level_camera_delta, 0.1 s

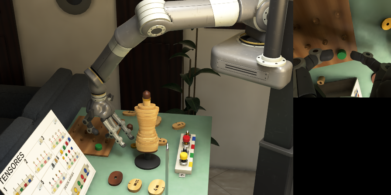R -198 924 1471, 1 100 0, 88 0 -48, 36, tips 0 -31 157, 30 125 157, 0 29 160, -30 122 159. Base. Camera 981, -1 45 89, 100 1 0

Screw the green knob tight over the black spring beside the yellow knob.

R489508477500494501500t500500500i500499501m500500500r500503498 B500500500
